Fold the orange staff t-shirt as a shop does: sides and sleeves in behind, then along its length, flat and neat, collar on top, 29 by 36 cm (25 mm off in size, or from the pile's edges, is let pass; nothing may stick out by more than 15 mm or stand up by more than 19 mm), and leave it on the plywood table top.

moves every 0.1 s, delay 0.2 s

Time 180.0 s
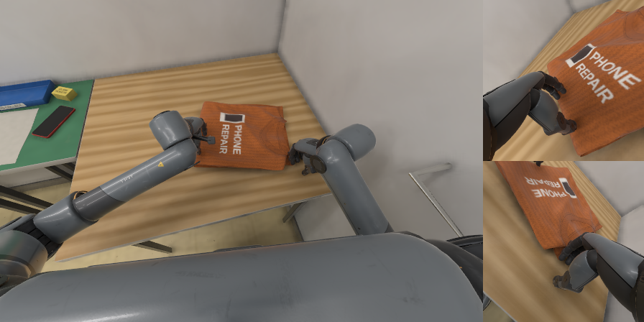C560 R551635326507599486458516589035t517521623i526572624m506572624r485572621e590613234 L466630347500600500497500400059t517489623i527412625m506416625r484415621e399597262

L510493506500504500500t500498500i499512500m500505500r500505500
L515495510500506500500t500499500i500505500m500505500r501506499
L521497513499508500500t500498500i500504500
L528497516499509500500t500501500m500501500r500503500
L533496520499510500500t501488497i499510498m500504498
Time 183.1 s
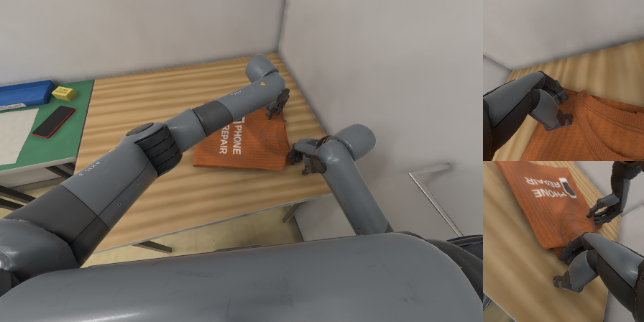C560 R551635326507599486458516589035t517521623i526572625m506572624r485572621e590613233 L532632382496599488438488422030t517477623i526430624m506430625r485430621e458577303

L501503499
L500502500
R500502500
L500501500
L500501500
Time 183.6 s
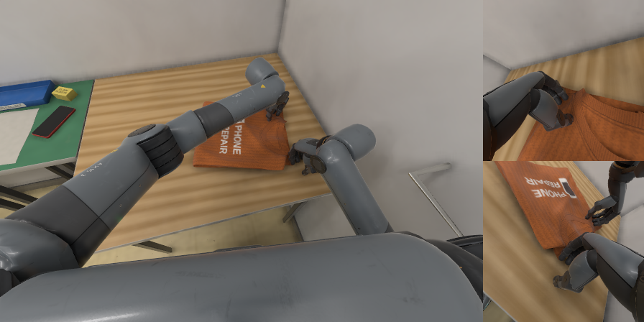C560 R551635326507599486458516589035t517521623i526572625m506572624r485572621e590613234 L532634382496599488438488422030t517477623i526430624m506430625r485430621e459578303

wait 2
Ri500503500
hold
L500501502
L500501503m500501500
L499501503
L499501504r500499499
L499501504
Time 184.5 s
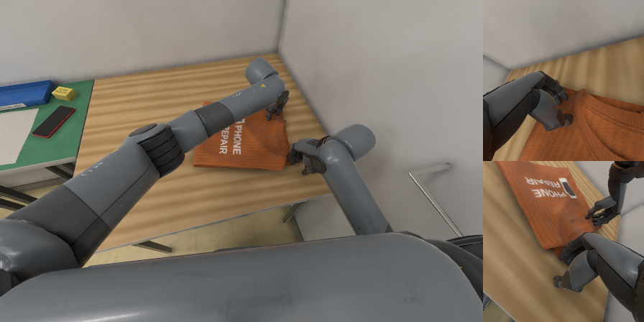C560 R551635326507599486458516589035t517521623i526572625m506572624r485572621e590613234 L532634383496599488438488422030t517477623i526430624m506431625r485430621e460577303

L499501505m500499500r500499500
L498500505
Ri500502500 L499500505
L499501504
L499501504m500498500
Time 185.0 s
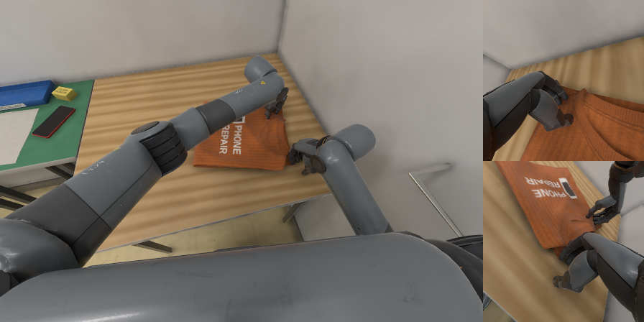C560 R551635326507599486458516589035t517521623i526572625m506572624r485572621e590613234 L532634385496599488438488422030t517477623i526430624m506431624r485430621e461576303

R500501500 L499501504
Ri500502501 L499501504
Lm500498501
R500502500 L500500502
hold
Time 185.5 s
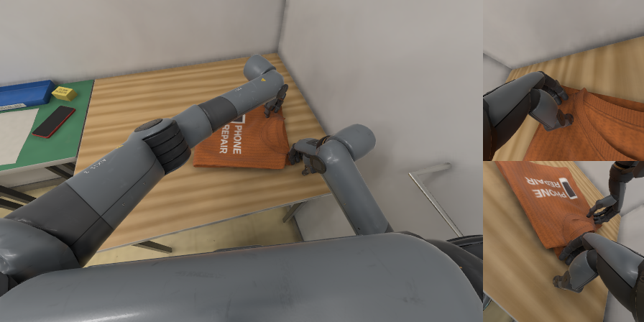C560 R551635326507599486458516589035t517521623i526572625m506572624r485572621e590613234 L531634387497599488438488422030t517477623i526430624m506430624r485429621e463574304

Ri500501500 L500501501
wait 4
Lm500499501
hold
L499501502
L499501503m500498501
L499501503
L499501504500500501500
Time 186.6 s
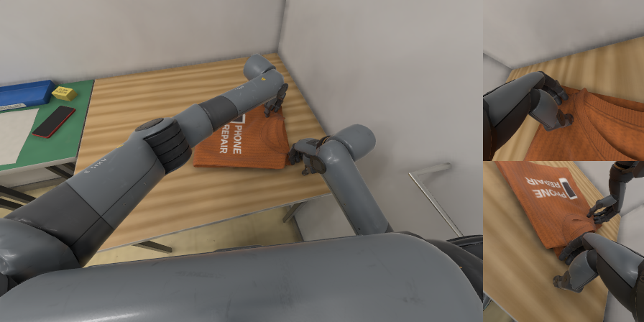C560 R551635326507599486458516589035t517521623i526572625m506572624r485572621e590613233 L531634387497599488438488422030t517477623i526430624m506430625r485429621e464574304

L499501504
L499501504m500497501
L499501504
L499501503
hold
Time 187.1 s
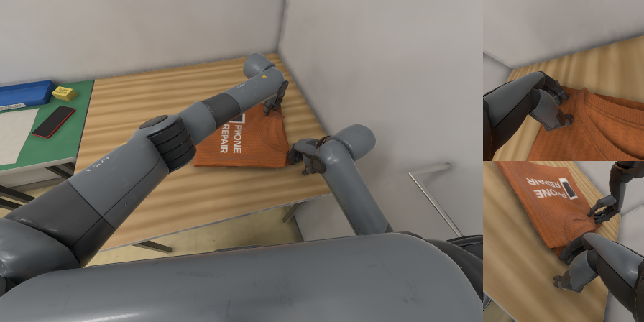C560 R551635326507599486458516589035t517521623i526572625m506572624r485572621e590613233 L531634389496599488438488422030t517477623i526430624m506431625r485429621e467572304

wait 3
Ri500500501 Lm500496500
hold
Lm500496501
R500502500 L500501501m500497501
hold
Lm500498501
Ri500501499
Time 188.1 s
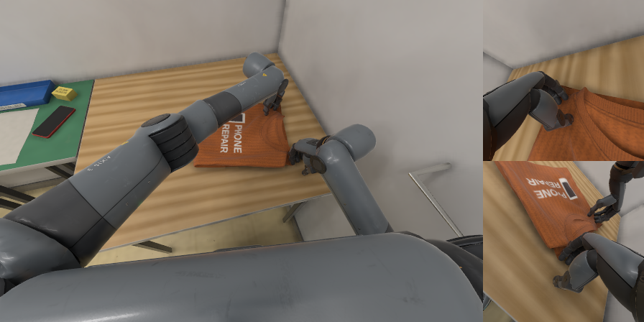C560 R551635326507599486458516589035t517521623i526572625m506572624r485572621e590613233 L531634390496599488438488422031t517477623i526430624m506429624r485429621e468571304

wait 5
R500502501
Ri500500501
R500502500
Lm500498501
hold
hold
hold
R500502500
Lm500498501
hold
Ri500502500
Lt500502500i500497500m500495501r500498500
L500497500t500508500i501492500m500489501r499492500
L500492500500500499500t500513500i501487500m500481500r499487500
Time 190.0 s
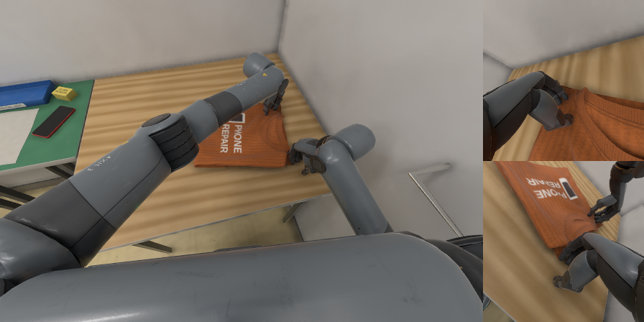C560 R551635326507599486458516589035t517521623i526571625m506572624r485572621e590613234 L531634390496599488438488422030t517477623i526430624m506430625r485429621e468571304

L499489500t500517500i501484500m500475499r499486501e484498504
L499488499501501499500t500518500i502483500m500476498r498483500e482497505
L498487498501501498500t500517500i502484500m500486499r498483500
L497488498501500498500i501490500m500496500
L491490498501498498500m500502501
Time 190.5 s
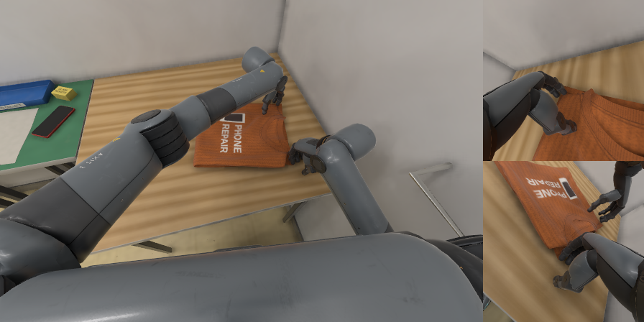C560 R551635326507599486458516589035t517521623i526572625m506572624r485572621e590613234 L530629390497599489438490422072t516495624i527411625m506403624r484412622e463571305

L484491497501497498500i500499500
L474491496502495498500m500501500
L465492494502492498500
L456493493502490498500
L453494493502489498500
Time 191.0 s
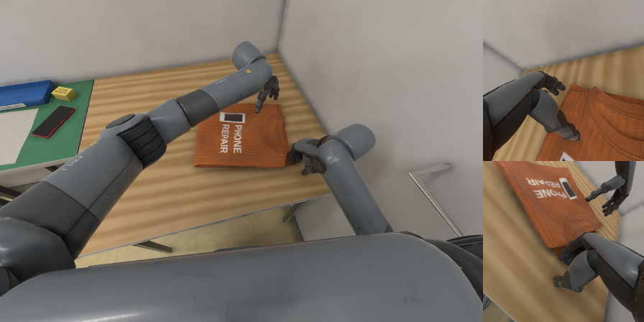C560 R551635326507599486458516589035t517521623i526572625m506572624r485572621e590613234 L523623388501600492441494419089t516506624i528400625m506400625r483400621e448575305

Ri500503500 L453496493502488499500
L456498494502488499500
Ri500503501 L460499495501489499500
L464500496501490500500
L466502497501490500500
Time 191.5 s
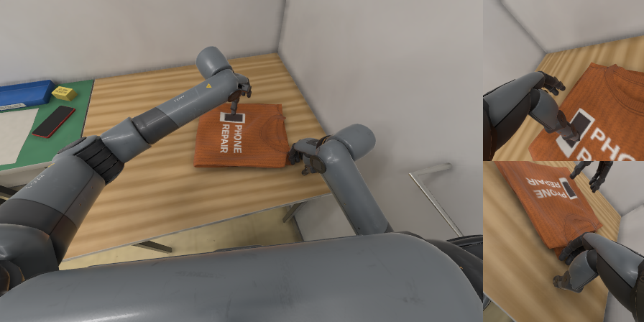C560 R551635326507599486458516589035t517521623i526572624m506572624r485572621e590613234 L498620384505600498460500408089t516506624i528400625m506400624r483400621e425583298

L469503498501490500500
L471503498501490500500
L472503498500490500500
L475504499500491500500
L478504499501492500500
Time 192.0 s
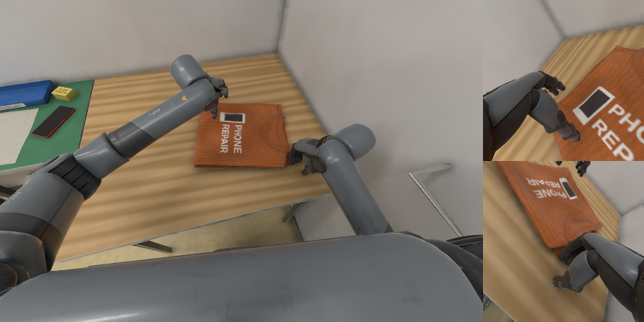C560 R551635326507599486458516589035t517521623i526572625m506572624r485572621e590613234 L479621382506600502479503402089t516506624i528400625m506400624r483400621e414586290

L480504499500493500500
L483504500500493500500
L491503500
hold
hold
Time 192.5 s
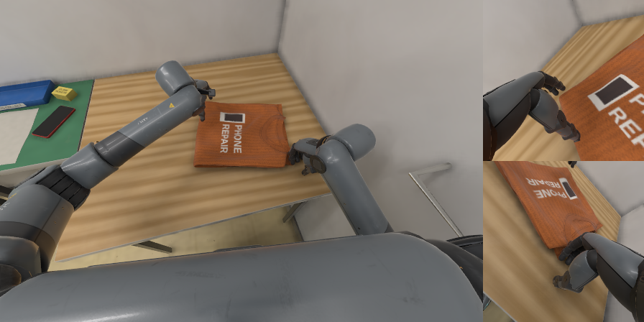C560 R551635326507599486458516589035t517521623i526572625m506572624r485572621e590613234 L467623382506600503494503400089t516506624i528400625m506400624r483400621e409588285

L500500500
L500500499t500498500i500503500m500502500r500502500
L501500491t500492500i499508500m500508500r501507500
L502500481499500500500t500488500i499512500m500512500r501511500
Ri500504500 L503500473t500489500i499512500m500512500r501511500
L504501470498499500500t500490500i499512500m500512500r501511500
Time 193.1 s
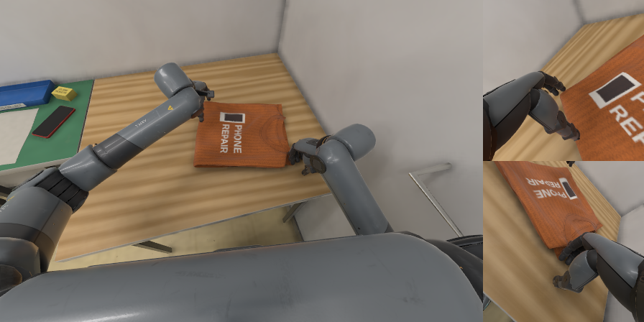C560 R551635326507599486458516589035t517521623i526572625m506572624r485572621e590613233 L467623380506600503495503400083t517503624i528405625m506403624r483403621e408589283

R500501500 L503501468t500489500i499512500m500512500r501512500
L504501467498500499500t500490500i499512500m500512500r501512500
R500502500 L504501467t500491500i499507500m500511500r501512500
L503502468498500500500t500491500i499505500m500505500r500505500e490502484
L503503470498500500500t500500499m500501500r500504500
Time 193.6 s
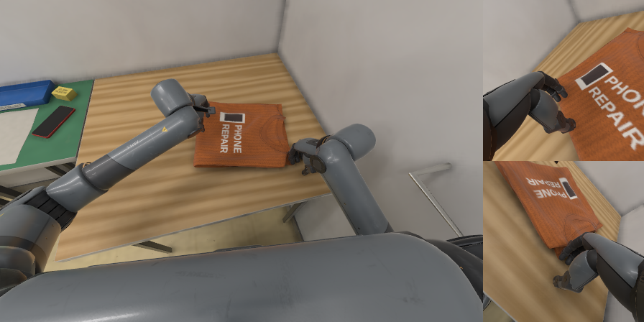C560 R551635326507599486458516589035t517521623i526573624m506572624r485572621e590613234 L469623363506600501495501400045t517486624i526424625m506423625r485422621e403593274

L503503473t501490498i499509498m500504499
Ri500502501 L503503476498500500500t500497500i500501500m500502500
L503503481t501491499i500504499m500502499
L502504485t500502501i500497501m500499501
L502505489
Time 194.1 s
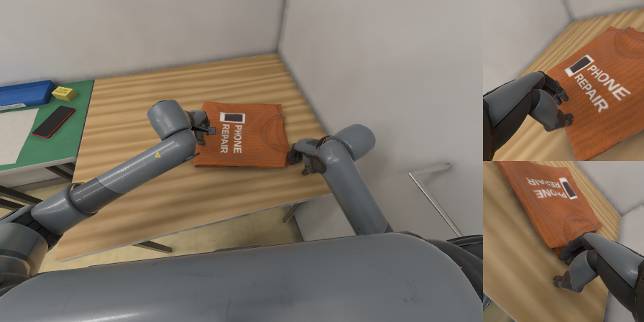C560 R551636326507599486458516589035t517521623i526573624m506572624r485572621e590613234 L470625347506600499496499400027t517475623i525433624m506430624r485429621e398595266

Ri500502500 L502507492t499503501
R500501500 L501509494
L501510495
R500502500 L501510496
L500509498
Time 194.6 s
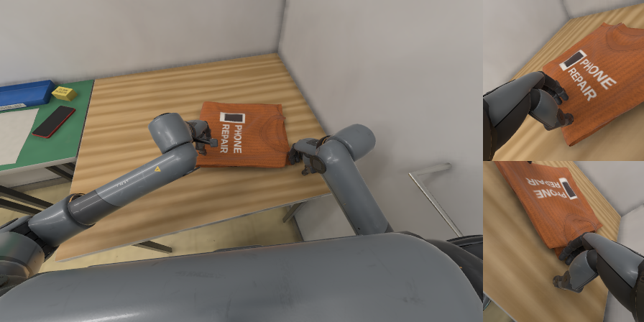C560 R551635326507599486458516589035t517521623i526573625m506572624r485572621e590613234 L471628341506600498496498400030t517476624i526430625m506429625r485429621e398596261

Ri500501501 L500508499
L500506500
L500502500
hold
hold
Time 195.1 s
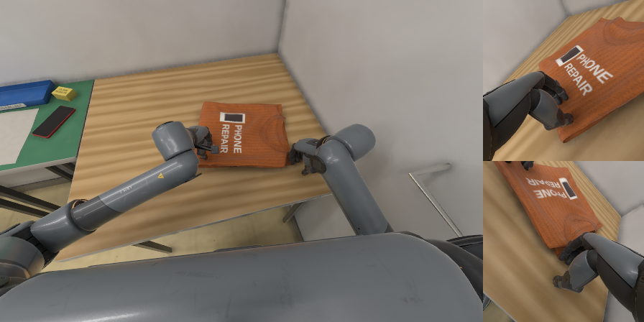C560 R551635326507599486458516589035t517521623i526572625m506572624r485572621e590613233 L471633339506600498496498400030t516476624i526430625m506429625r485429621e398597259

L500501500
Ri500501500 L500503500
L500504500
L500503501
L500502500
hold
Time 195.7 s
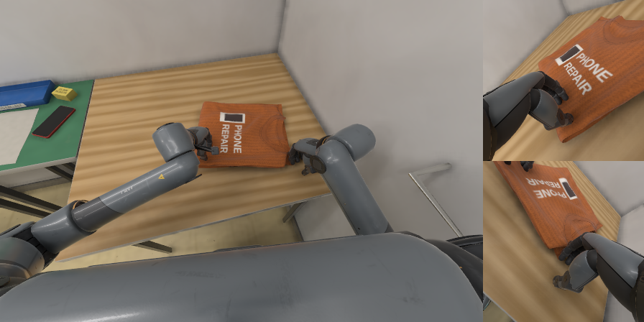C560 R551635326507599486458516589035t517521623i526572625m506572624r485572621e590613233 L471633339506600498496498400030t516476624i526430625m506429625r485429621e398598259

Ri500501500 L500501500
Lt501500499m500501499
hold
Ri500501500
Lt500501500
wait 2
L499501501
L498501501
L496501500i500499500
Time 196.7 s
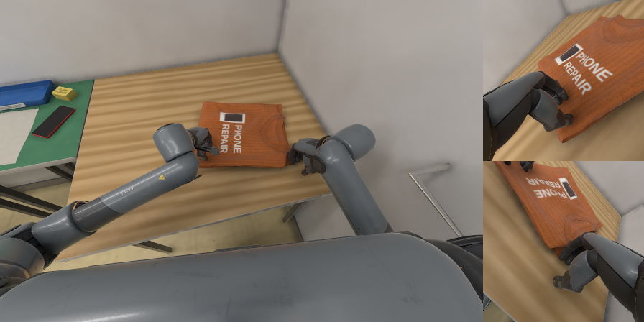C560 R551636326507599486458516589035t517521623i526572625m506572624r485572621e590613233 L471634339506600498496498400030t517477623i526430625m506430624r485429621e398598259

L495501500m500500501
L495501501t499500501
L495501501
L495501500i500500499
L495501500m500499500
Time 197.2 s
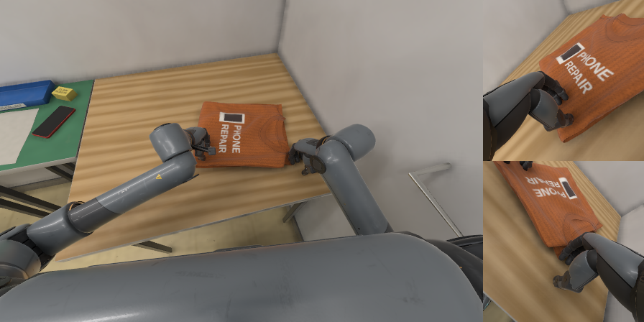C560 R551636326507599486458516589035t517521623i526572625m506572624r485572621e590613234 L469634340506600498495498400030t517477624i526430625m506430625r485430621e397597258

L495501501
L496501501t499500500
Ri500500501 L497501501i500500501
L497501501
L498501500t500500499
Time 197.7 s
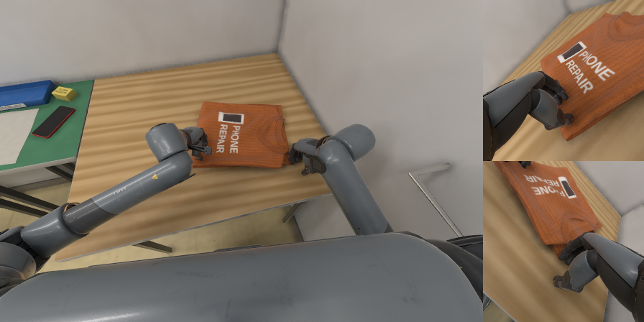C560 R551636326507599486458516589035t517521623i526572625m506572624r485572621e590613234 L467634340506600498495498400030t517477624i526430624m506430625r485430621e395596257

hold
hold
Ri500500499
Lt499500500
hold
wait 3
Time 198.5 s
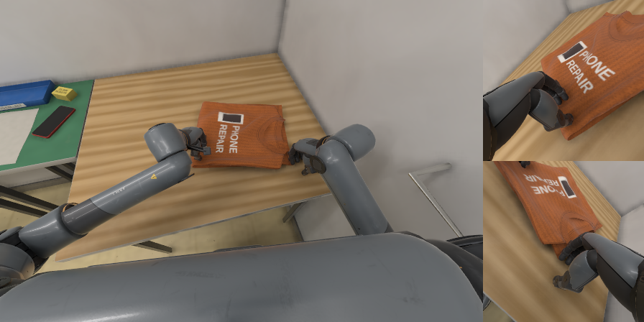C560 R551636326507599486458516589035t517521623i526572624m506572624r485572621e590613233 L466634340506600498495498400030t517476623i526430625m506430625r485430621e395596256

Lr500501499
Lt500500501
R500500500t500505500i500497500m500496500r500496500 L500499500
R500495500t500510500i499491500m500490500r501491500 L500495501500500499500i500501500r500499500
R500491500500501500500t500506499i500498500m500499500r500495500 L499492501i500501499
R500488501t500499500m500499500r500499500 L499489500
R500488501500502500500t500502500i500497500m500496500r500497500 L500488500i500499500
R500489501500503500500i500497500m500496500 L500488501
R499490504500503500500i500496500m500496500 L500489502
